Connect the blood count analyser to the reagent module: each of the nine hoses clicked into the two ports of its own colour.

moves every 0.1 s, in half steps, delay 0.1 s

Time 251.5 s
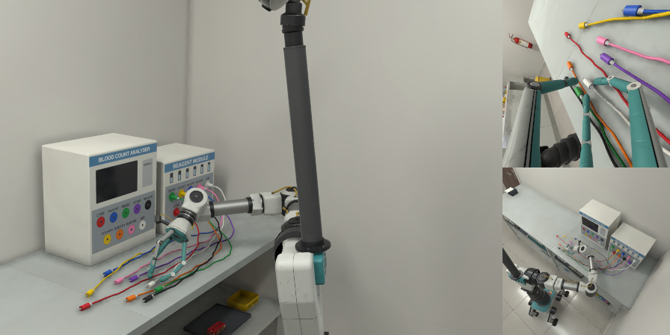C514 R437684641466561429526579555040t500473700i522513699m477514700e548642715

hold
Rt500501500
Ri500499500
Rt500501500m501499500
Ri499499500
hold
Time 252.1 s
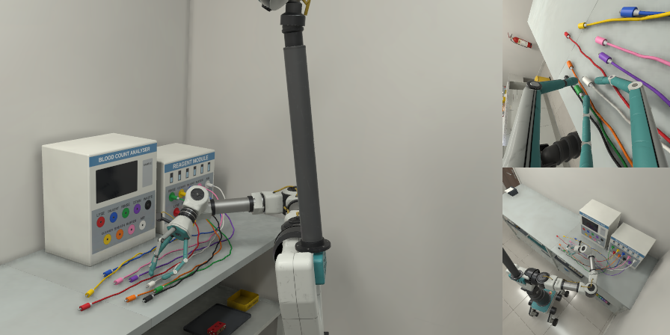C514 R437683642466562429527579556038t500474699i522513699m478513700e549642715

hold
R501508490t500503500i498499500m503498500
R498520482t500509500i493496500m508495500
R498526479t500502499i497499499m503498499
R496526483t500506498i491495497m508495497
R499520488t500504500i497498500m503498500
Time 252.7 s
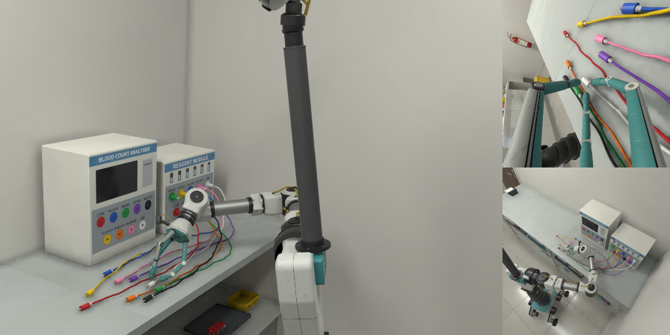C514 R437686640466562429527579556026t500481699i517510699m484509699e548643715

R499516491t500502501
R499508491t500501502i500500502
R498504489t500503499i496498499m504498499
R498502489t500508497i490495497m510495497
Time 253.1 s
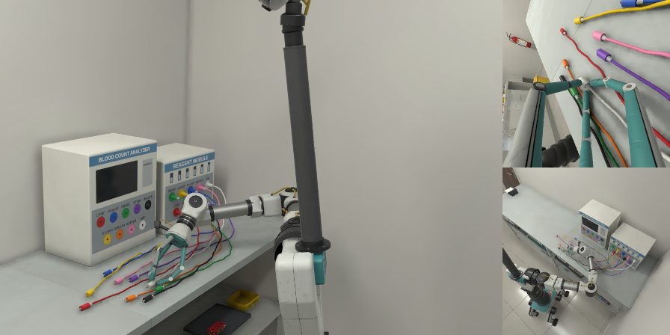C514 R436689639466562429527579556017t500484700i513507699m487507699e547643715

R498500489t500501500i501501501m499501501
R499498496t500497502m496503502
R502498499i505503502m495504502
Ri504503501m496504501
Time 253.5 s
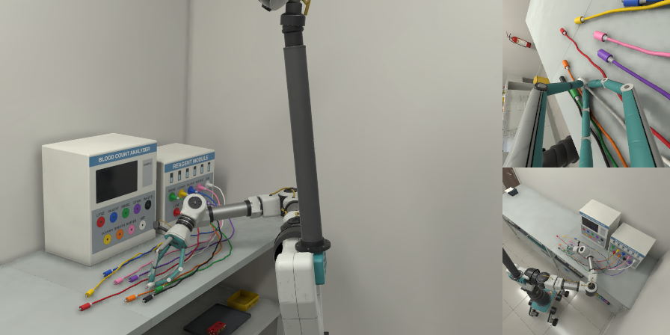C514 R436689638466562429527579556013t500485700i511506699m489505699e546643715

Ri504504501m496504501
Rm496504501
Ri503504502
Rm496505502
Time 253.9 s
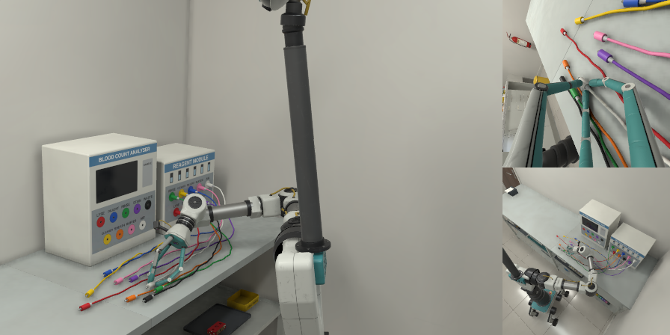C514 R436689638466562429527579556016t500485700i513506699m487506699e546643715

Ri502505502
Rt500506500i496500501m503500501
R502504499i495499500m504499500
Rt500506500i494498500m505499500
R503504498t500501499i498500500m505498500
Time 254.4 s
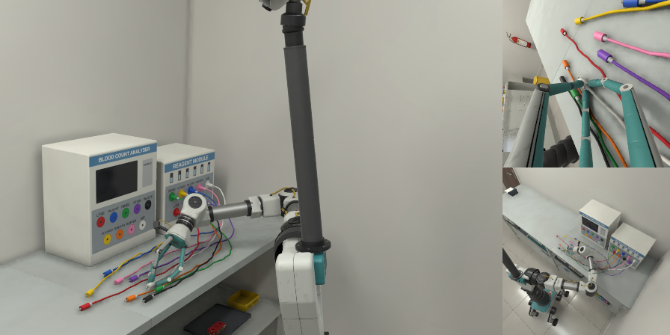C514 R436689638466562429527579556011t500488700i510505700m489505700e547643715

Rt500504499m501500500
Rt500508497i493497497m506498498
Rt500512496i489496495m508497496
Rt500511496i490496496
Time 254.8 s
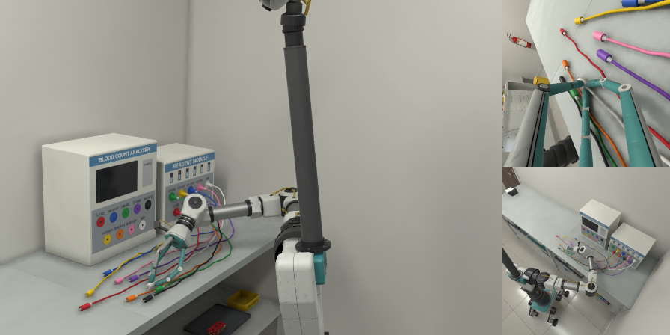C514 R436689638466561429526579556008t500488700i509504700m491504699e547643715

Rt500510497m508496497
R502500496
R502498496
R502494496
R503482498t500510497i490495497m509496497
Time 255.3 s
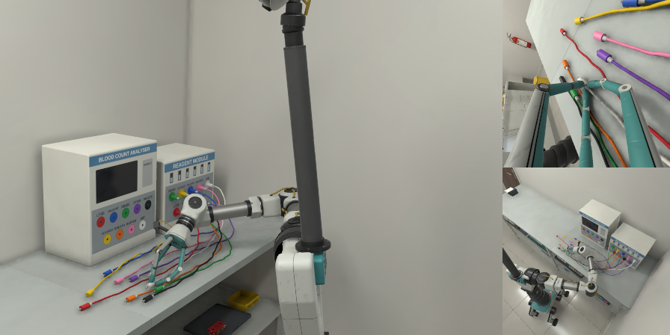C514 R436689638466562429527579556007t500489700i508504699m492504699e547643715

R504466502t500511497i488494496m510495496
R506454506t500511496i487492495m512493495
R507450510t500511496i486491494m514492494
R506458508
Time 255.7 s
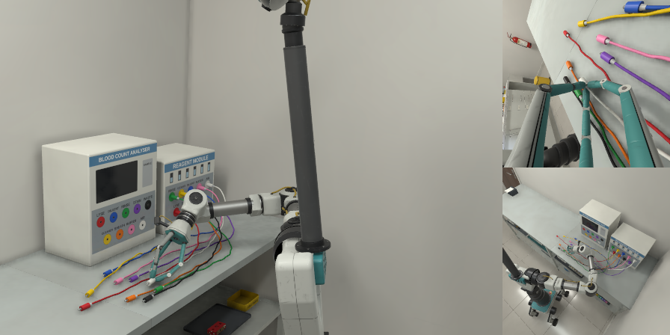C514 R436684639466562429527579556005t500493699i508505700m492505699e547643715

R505472504
hold
hold
R502496499
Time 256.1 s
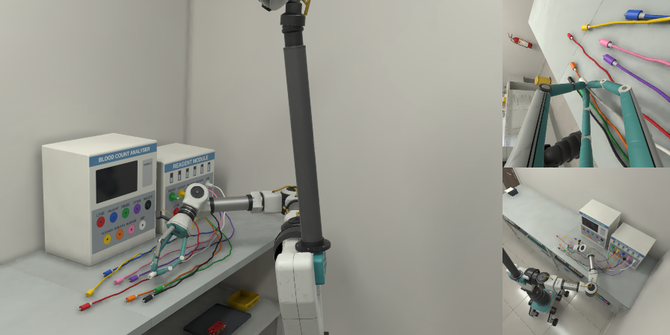C514 R437680640466562429527579556005t500493699i508505700m492505699e548642715

hold
R502496499500502500500
R509492503500508500500
R517486511500518500500
R525478527498530501500
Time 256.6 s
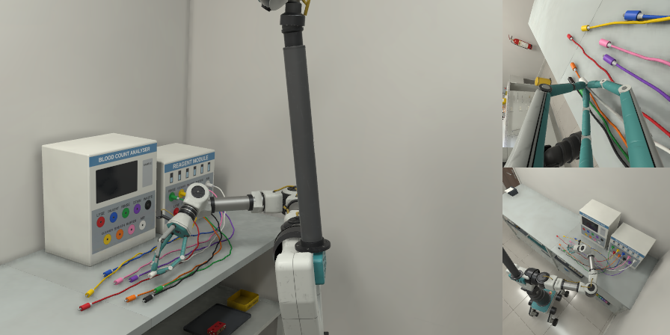C514 R437680641463562430529579555005t500493699i508505700m492505699e550642715

R528474542498540501500
R524476554498546501500
R520480559498548501500
R514484560498550501500e588484480
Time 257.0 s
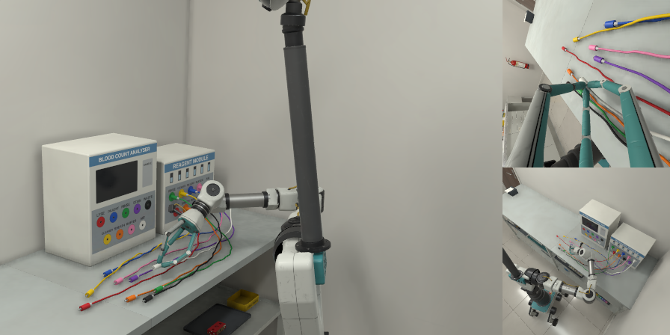C514 R440677648450561439539579547005t500493699i508505700m492505699e561639713

R511486563498550501500e578490479
R508486562501550502500e570488479
R505486562501550502500
R502490561501550502500
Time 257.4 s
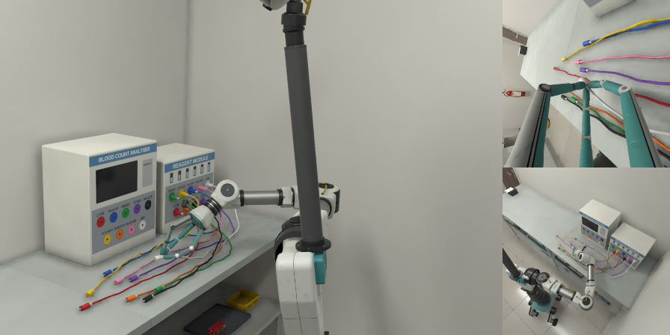C514 R441674661433560457551580532004t500493699i508505700m492505699e577636709

R501490562498552501500
R500490560498552501500
R500490560498552501500
R497490560500550500500
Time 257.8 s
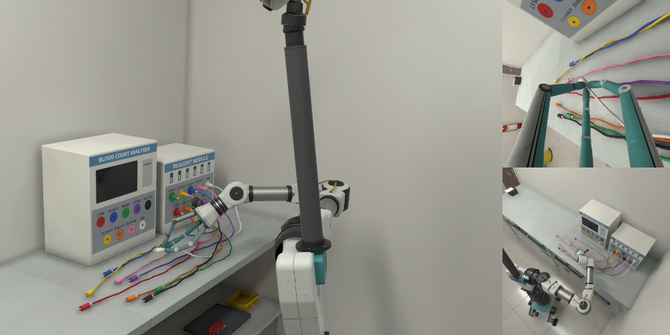C514 R440673673423559478557580516004t500493699i508505700m492505699e583631706

R495492561500550500500
R492492560500550500500e498490501
R491494559499552503500
R488492558499552503500
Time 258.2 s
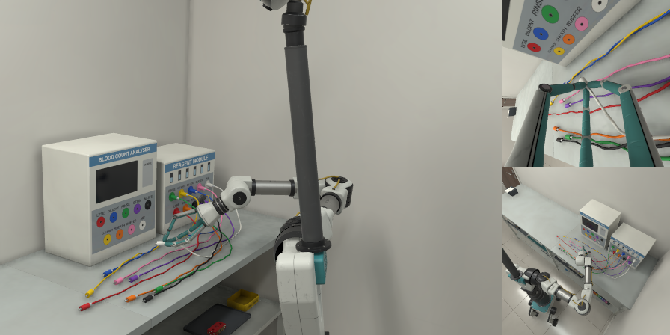C514 R438673685419559500559581500004t500493699i508505700m492505699e583629706

R487492559499552503500
R485492560498552501500
R482492560498552501500
R478492561499552503500
